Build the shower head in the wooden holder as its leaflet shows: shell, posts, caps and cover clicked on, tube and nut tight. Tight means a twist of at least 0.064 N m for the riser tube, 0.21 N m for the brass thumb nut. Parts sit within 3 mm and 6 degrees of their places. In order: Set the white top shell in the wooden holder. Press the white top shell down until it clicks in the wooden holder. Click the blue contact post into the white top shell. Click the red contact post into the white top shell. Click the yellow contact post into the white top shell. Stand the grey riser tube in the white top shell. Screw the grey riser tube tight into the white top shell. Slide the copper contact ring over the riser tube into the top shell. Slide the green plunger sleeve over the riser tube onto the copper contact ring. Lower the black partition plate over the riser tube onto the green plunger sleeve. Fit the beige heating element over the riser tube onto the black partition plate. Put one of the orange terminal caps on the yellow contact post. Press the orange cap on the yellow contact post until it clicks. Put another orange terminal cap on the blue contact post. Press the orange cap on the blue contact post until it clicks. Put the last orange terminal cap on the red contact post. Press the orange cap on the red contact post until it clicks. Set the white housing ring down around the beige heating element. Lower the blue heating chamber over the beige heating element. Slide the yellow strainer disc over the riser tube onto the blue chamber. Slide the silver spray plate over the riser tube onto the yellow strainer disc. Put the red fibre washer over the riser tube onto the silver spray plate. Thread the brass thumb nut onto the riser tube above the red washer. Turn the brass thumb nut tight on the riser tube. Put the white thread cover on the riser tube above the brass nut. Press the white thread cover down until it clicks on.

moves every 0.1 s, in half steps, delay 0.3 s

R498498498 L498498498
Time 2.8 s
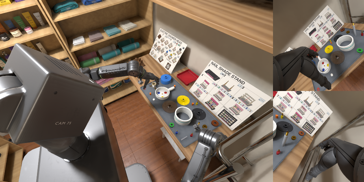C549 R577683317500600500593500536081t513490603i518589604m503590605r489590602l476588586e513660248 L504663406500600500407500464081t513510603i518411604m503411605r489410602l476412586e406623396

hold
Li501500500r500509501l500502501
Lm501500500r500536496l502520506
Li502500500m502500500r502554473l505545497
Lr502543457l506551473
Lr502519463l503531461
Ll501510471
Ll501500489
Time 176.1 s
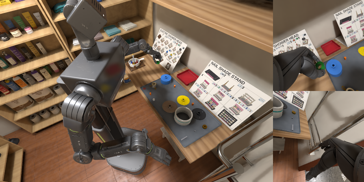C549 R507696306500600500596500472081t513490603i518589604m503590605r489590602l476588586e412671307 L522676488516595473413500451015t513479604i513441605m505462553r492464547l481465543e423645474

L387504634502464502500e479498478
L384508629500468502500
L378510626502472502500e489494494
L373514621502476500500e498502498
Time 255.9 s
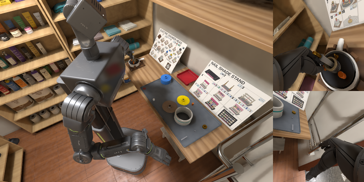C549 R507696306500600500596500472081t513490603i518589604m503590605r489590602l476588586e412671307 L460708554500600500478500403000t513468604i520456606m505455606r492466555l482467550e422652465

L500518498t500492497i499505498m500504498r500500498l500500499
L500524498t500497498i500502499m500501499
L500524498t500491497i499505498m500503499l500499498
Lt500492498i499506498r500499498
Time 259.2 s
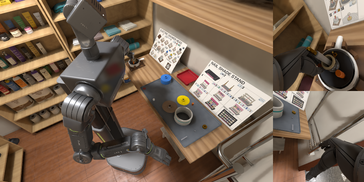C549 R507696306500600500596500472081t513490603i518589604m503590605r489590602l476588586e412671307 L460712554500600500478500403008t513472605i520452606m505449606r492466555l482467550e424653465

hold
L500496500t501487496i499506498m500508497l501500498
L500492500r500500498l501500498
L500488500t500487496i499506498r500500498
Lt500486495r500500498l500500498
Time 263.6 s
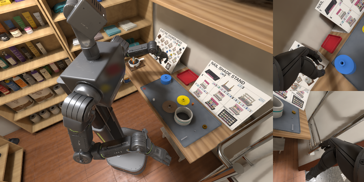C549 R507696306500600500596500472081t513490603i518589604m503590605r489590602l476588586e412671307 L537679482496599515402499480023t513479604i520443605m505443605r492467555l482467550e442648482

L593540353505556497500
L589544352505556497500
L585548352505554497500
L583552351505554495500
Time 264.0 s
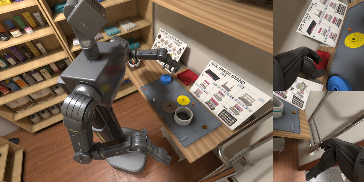C549 R507696306500600500596500472081t513490603i518589604m503590605r489590602l476588586e412671307 L554685458501598519401499511023t513479604i520443605m505443605r492467555l482467550e462650483

L578560353503554494500
L574566356503552494500
L563570370503546494500
L550572391503538494500
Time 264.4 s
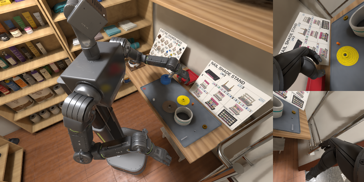C549 R507696306500600500596500472081t513490603i518589604m503590605r489590602l476588586e412671307 L569694434508597521409499541023t513479604i520443605m505443605r492467555l482467550e481655474

L533564422501526494500
L520554453501516496500
L508534477
hold
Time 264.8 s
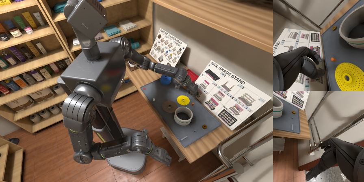C549 R507696306500600500596500472081t513490603i518589604m503590605r489590602l476588586e412671307 L581706412515597520423499563023t513479604i520443605m505443605r492467555l482467550e494659460

hold
hold
hold
hold
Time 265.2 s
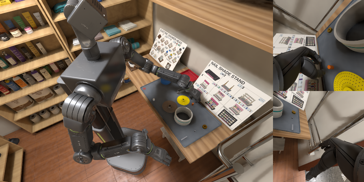C549 R507696306500600500596500472081t513490603i518589604m503590605r489590602l476588586e411670307 L583713406518597519427500569023t513479604i520443605m505443605r492467555l482467550e497660454

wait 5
L498516502
L496534501
L496548499
L498550500
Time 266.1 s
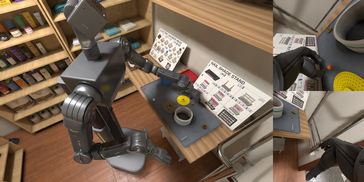C549 R507696306500600500596500472081t513490603i518589604m503590605r489590602l476588586e412671307 L583713406518597519427500569023t513479604i520443605m505443605r492467555l482467550e497660454

L498544500
L498532500
L496518499
hold
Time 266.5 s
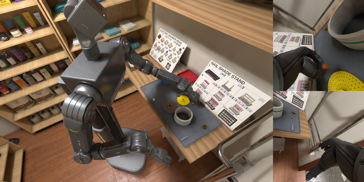C549 R507696306500600500596500472081t513490603i518589604m503590605r489590602l476588586e412671307 L583722406518597519427500569023t513479604i520443605m505443605r492467555l482467550e497662451

hold
L498500500t500498500i500502500m500502500
Lt500496500i500504500m500505500
Li500504500
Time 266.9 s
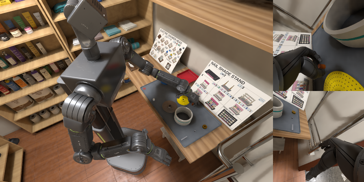C549 R507696306500600500596500472081t513490603i518589604m503590605r489590602l476588586e412671307 L583724406518597519427500569023t513479604i520443605m505443605r492467555l482467550e497662450

Lt500496500i500505500m500505500
Li500505500m500505500
Lt500497500i500505500m500505500
Lt500497500i500505500m500505500
Lt500501500i500505500m500500499
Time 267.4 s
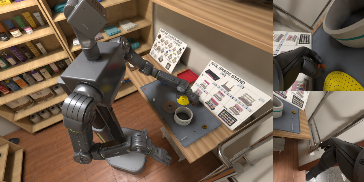C549 R507696306500600500596500472081t513490603i518589604m503590605r489590602l476588586e412671307 L583724406518597519427500569013t513474604i520448605m505449605r492467555l482467550e497662450

Li500505500m500499499
Lt500498499i499501499m500502499
Lt500492498i499501499m500505499r499499499l501500499
Lt500494499r499500498l501500498
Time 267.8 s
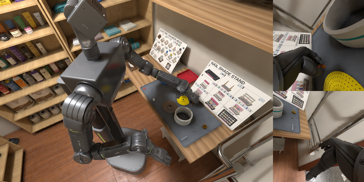C549 R507696306500600500596500472081t513490603i518589604m503590605r489590602l476588586e412671307 L583724406518597519427500569009t513474604i520454606m505451605r492467555l482467550e497662450

Lr500500498
Li500502499r500500498l500500498
Lr500499498
Ll500499498
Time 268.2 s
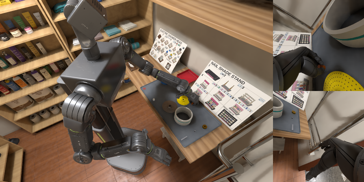C549 R507696306500600500596500472081t513490603i518589604m503590605r489590602l476588586e412671307 L583724406518597519427500569007t513473604i520455605m506452605r492466554l482467549e497662450

Lt500495499r500499498
Li499501500
hold
L497490504
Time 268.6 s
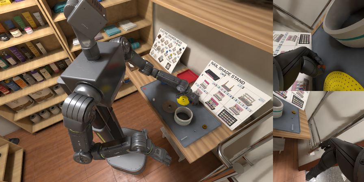C549 R507696306500600500596500472081t513490603i518589604m503590605r489590602l476588586e412671307 L583724406518597519427500569007t513473604i520455605m506452605r492466552l482467547e497662450

L495476505
L486460522500492500500
L475450545500482500500
L457448576500470500500
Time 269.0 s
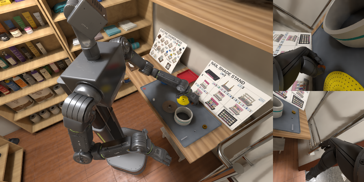C549 R507696306500600500596500472081t513490603i518589604m503590605r489590602l476588586e412671307 L583724406518597519427500569007t513473604i520455605m506452606r492465550l482466546e497662450

L440450606500460500500t499494499m499505498
L429454626500452498500t499493498r500500499l500500499
L421458637500446498500t499492498m499506498e400494569
L416464643502442500500i500502499r500499498
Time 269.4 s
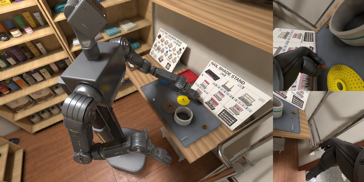C549 R507696306500600500596500472081t513490603i518589604m503590605r489590602l476588586e411670307 L579716415516597521420500560007t513473604i519455605m506452605r492465550l482466546e489662460

L414468644502442500500m500506497l500499499
L412472644502442500500
L410474644502440500500
L408478643504440501500
